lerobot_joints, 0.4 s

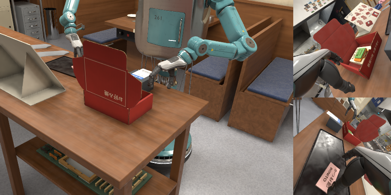R joints 15 94 -46 106 129 -29 -72, 348 -413 69, 0 1 -100, 62 79 1, 96, tips 15 -12 123, 21 105 124, 4 105 125. L joints 45 39 -45 101 53 -49 1, 548 130 132, 20 -18 -96, -71 65 -27, 80, tips 15 1 125, 21 -94 126, 4 -94 125. Torso joints 333. Base. Camera 1519 432 630, -82 -30 -48, -38 92 6
{"right_j1.pos": 14.5, "right_j2.pos": 93.9, "right_j3.pos": -46.2, "right_j4.pos": 106.3, "right_j5.pos": 128.7, "right_j6.pos": -29.0, "right_j7.pos": -71.5, "right_grip.pos": 100, "right_thumb_x.pos": 14.7, "right_thumb_y.pos": -11.8, "right_thumb_z.pos": 122.9, "right_index_x.pos": 20.9, "right_index_y.pos": 105.3, "right_index_z.pos": 124.3, "right_middle_x.pos": 3.7, "right_middle_y.pos": 105.2, "right_middle_z.pos": 125.0, "left_j1.pos": 44.6, "left_j2.pos": 39.1, "left_j3.pos": -45.3, "left_j4.pos": 101.4, "left_j5.pos": 53.3, "left_j6.pos": -49.4, "left_j7.pos": 0.5, "left_grip.pos": 83, "left_thumb_x.pos": 15.1, "left_thumb_y.pos": 1.1, "left_thumb_z.pos": 124.6, "left_index_x.pos": 21.1, "left_index_y.pos": -93.9, "left_index_z.pos": 125.8, "left_middle_x.pos": 3.7, "left_middle_y.pos": -93.7, "left_middle_z.pos": 125.4, "t1.pos": 333.1, "forward.pos": 0.0, "left.pos": 0.0, "turn_left.pos": 0.0}

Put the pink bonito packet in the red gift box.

{"right_j1.pos": 14.2, "right_j2.pos": 90.8, "right_j3.pos": -46.9, "right_j4.pos": 102.9, "right_j5.pos": 129.0, "right_j6.pos": -30.3, "right_j7.pos": -75.7, "right_grip.pos": 100, "right_thumb_x.pos": 14.8, "right_thumb_y.pos": -11.8, "right_thumb_z.pos": 122.9, "right_index_x.pos": 20.9, "right_index_y.pos": 105.4, "right_index_z.pos": 124.8, "right_middle_x.pos": 3.8, "right_middle_y.pos": 105.4, "right_middle_z.pos": 125.0, "left_j1.pos": 44.6, "left_j2.pos": 39.0, "left_j3.pos": -45.3, "left_j4.pos": 101.4, "left_j5.pos": 53.3, "left_j6.pos": -49.4, "left_j7.pos": 0.6, "left_grip.pos": 83, "left_thumb_x.pos": 15.2, "left_thumb_y.pos": 1.0, "left_thumb_z.pos": 124.6, "left_index_x.pos": 21.1, "left_index_y.pos": -94.2, "left_index_z.pos": 125.7, "left_middle_x.pos": 3.8, "left_middle_y.pos": -93.3, "left_middle_z.pos": 125.4, "t1.pos": 333.1, "forward.pos": 0.1, "left.pos": 0.1, "turn_left.pos": 0.0}
